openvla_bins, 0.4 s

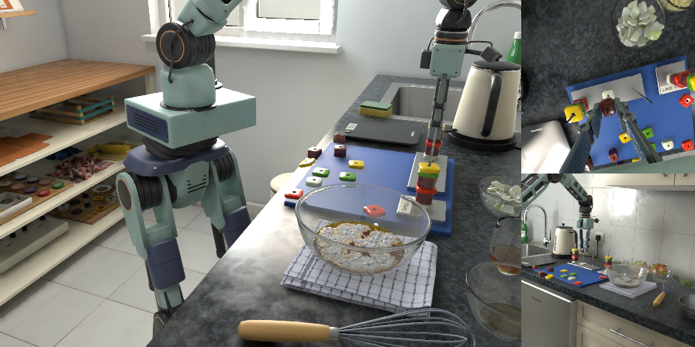R 388 -103 1001, 0 91 41, -38 38 -85, 28. Base. Camera 442, 0 -91 -41

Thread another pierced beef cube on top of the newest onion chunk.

128 169 147 128 128 128 48 128 128 128
